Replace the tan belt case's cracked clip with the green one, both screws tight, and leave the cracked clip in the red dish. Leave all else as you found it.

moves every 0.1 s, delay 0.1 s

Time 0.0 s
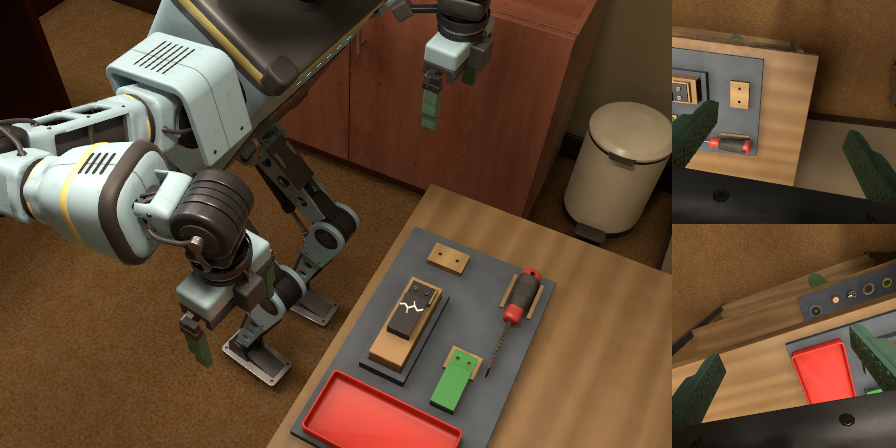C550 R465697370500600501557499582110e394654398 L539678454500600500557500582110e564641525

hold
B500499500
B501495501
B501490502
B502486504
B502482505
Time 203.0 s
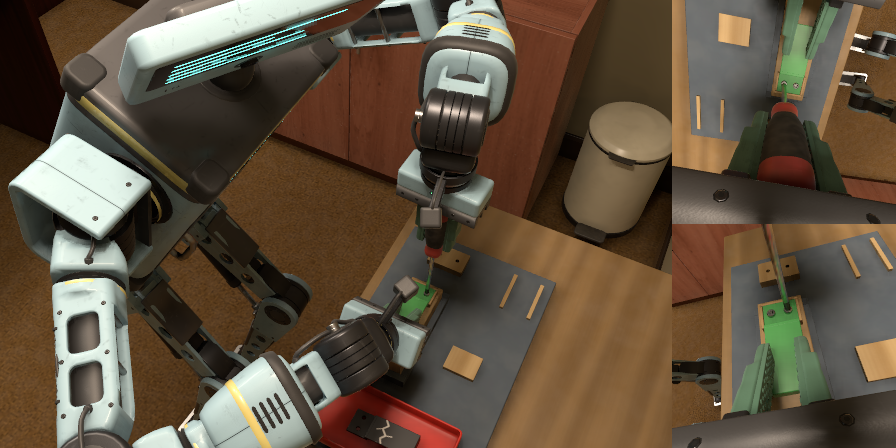C550 R522725394538561569588500452019e432697321 L531695403501600500419501559029e545653478

L500503499500512501500
L500503500
hold
R500502500500500500540 L500503500500501501500
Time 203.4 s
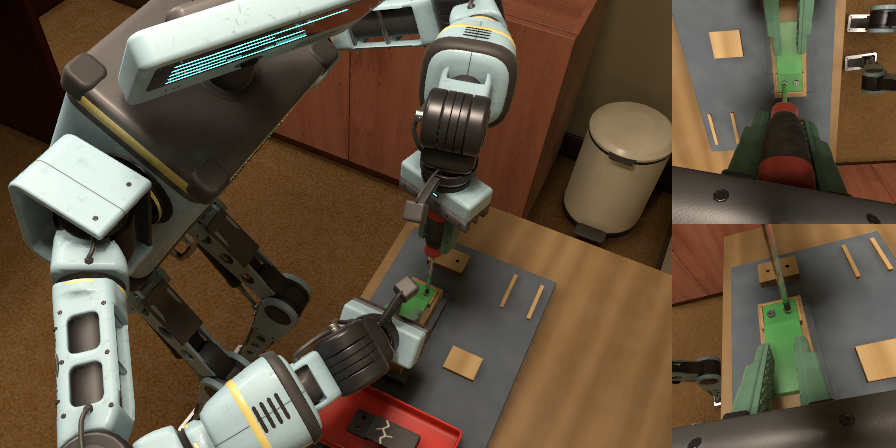C550 R522725394538561569588500452019e432697321 L531695403500600500430500571029e545654478

L500502499501497500500
L500500499501493500500
L500496500500494500500
L500493501
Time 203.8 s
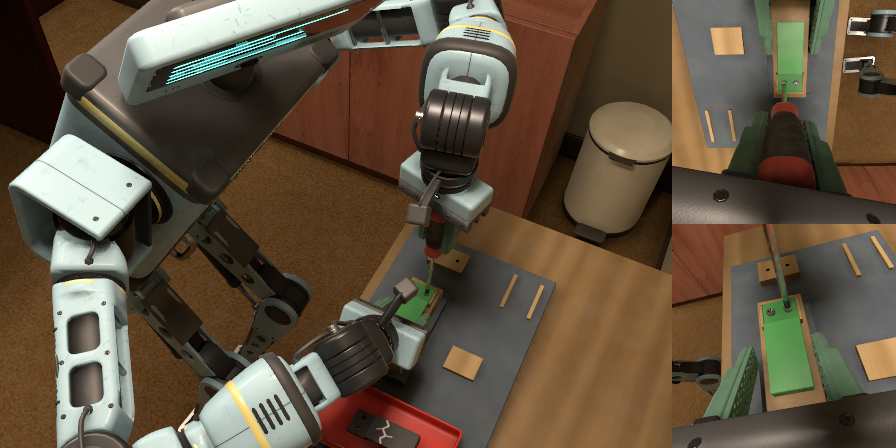C550 R522725394538561569588500452055e432697321 L531695403500600501426500567029e545654477

R499496499 L500491501499501501500
R498491496 L501492500498504501500
R496484493 L503492500493513501500
R495477490499500501500 L505492501488523502500
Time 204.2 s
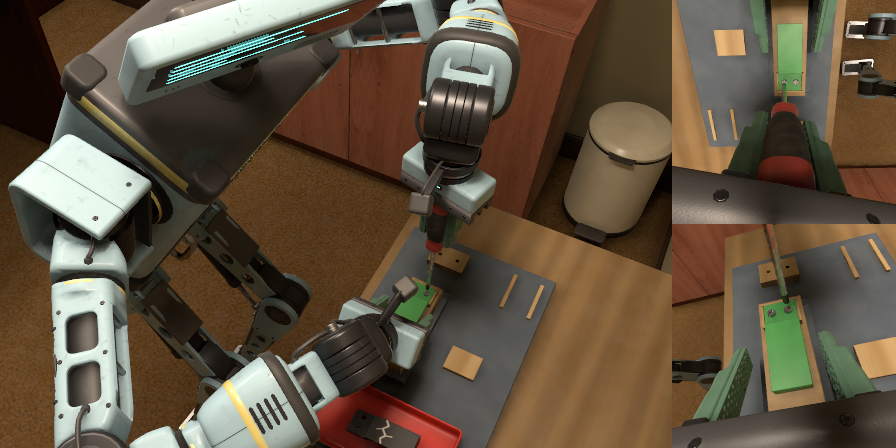C550 R521723393538561569588500452059e432697321 L532691403499600497429501570029e545653478

R495470487498500501500 L507494502482533503500
R496464484497500502500e498480498 L508496503478540503500e522524534
R497460481495500503500e501476499 L509499503475543500500e521530536
R499458481494500503500e506477501 L509500503473542497500e518534535
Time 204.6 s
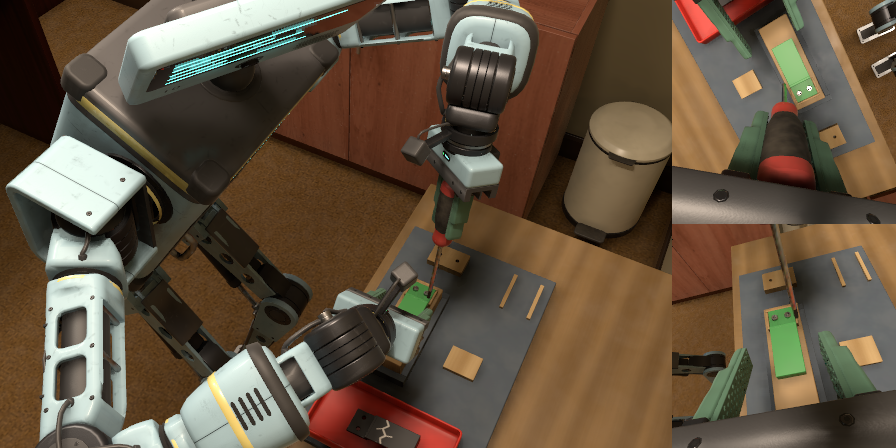C550 R519709387537565567588500452059e429691320 L535689404488595472472524593029e552660489

R503460489495500503500e514479503 L508500503472539494500
R509464501497499502500e521481505 L507500503472535493500
R516470514e529483508 L506501502478527494500
R522475524499500501500e533483510 L504501502485518496500
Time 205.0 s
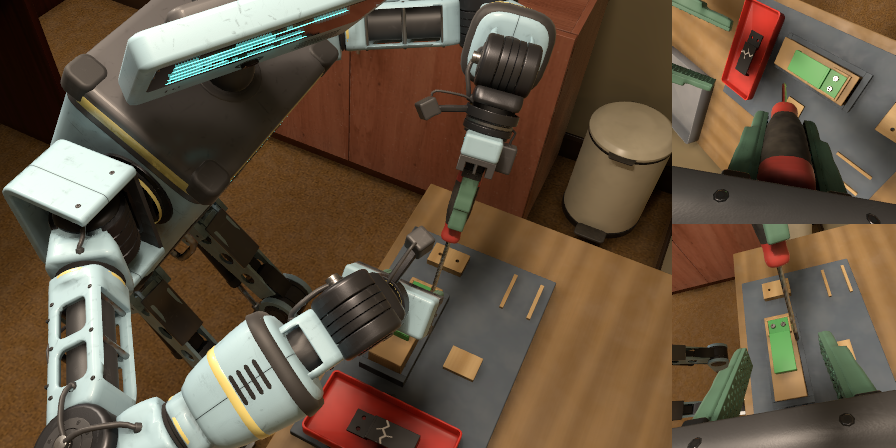C550 R522692384534570563588500452059e435681321 L538690405473580446526560576029e559675504

R523482528 L502500501492509498500
R521489528
R518501525
R515511522
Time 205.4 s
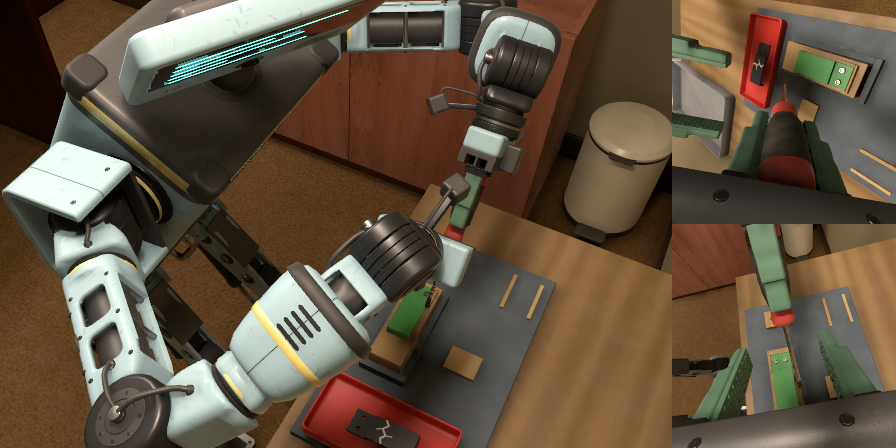C550 R531685396534571562588500452059e449675326 L539690406469575442536566566029e560681507

R511517518
R509517516
R507514512
R504510508
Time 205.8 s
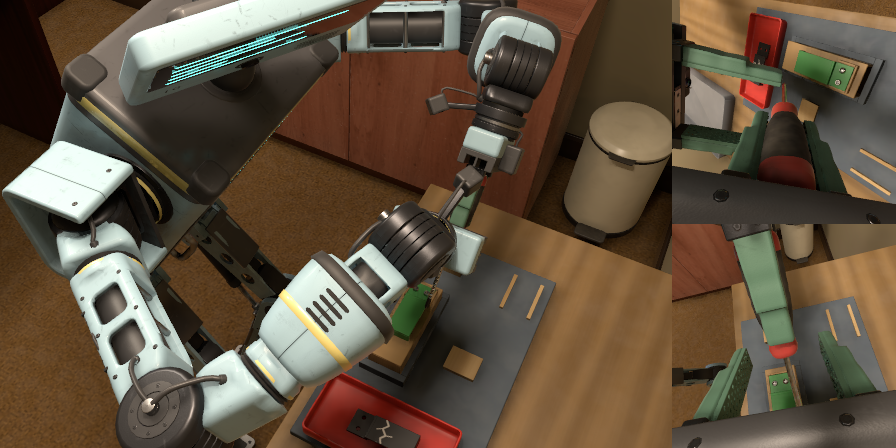C550 R536692403534571562588500452059e455677329 L539690406469575442536566566029e560681507

R502505504
hold
hold
R500500500500500500460
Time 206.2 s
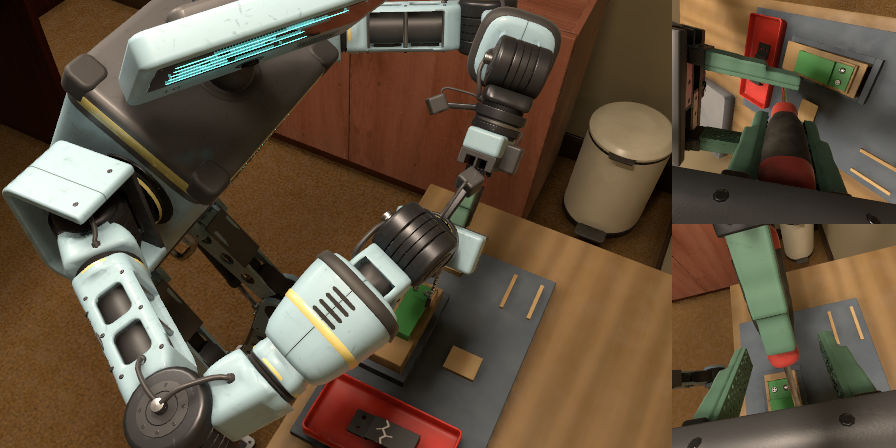C550 R536694405534571562588500452059e457678329 L539690406469575442536566566029e560681507

R500500500500500500460
R500500500500500500460
R500500500500500500463
hold
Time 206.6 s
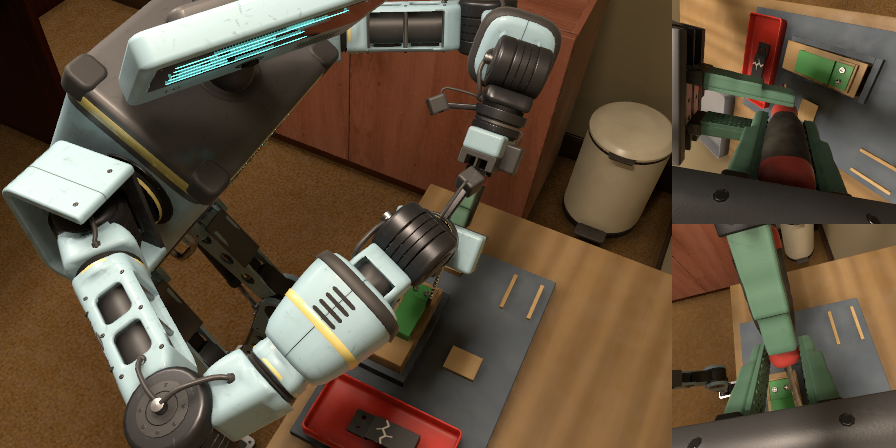C550 R536694405534571562588500452026e457678329 L539690406469575442536566566029e560681507

hold
hold
hold
L499500500500500500531
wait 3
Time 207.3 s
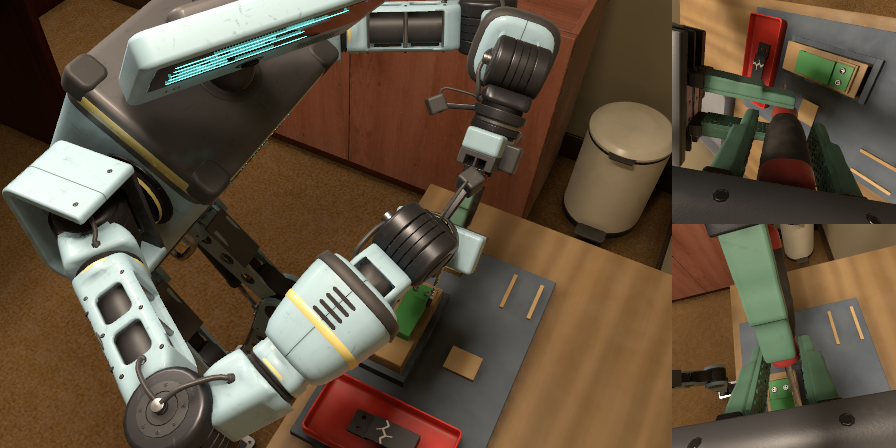C550 R537694405534571562588500452026e457678329 L539690406469575442536566566052e560681507

hold
hold
L501498502
L503493505
L506486510
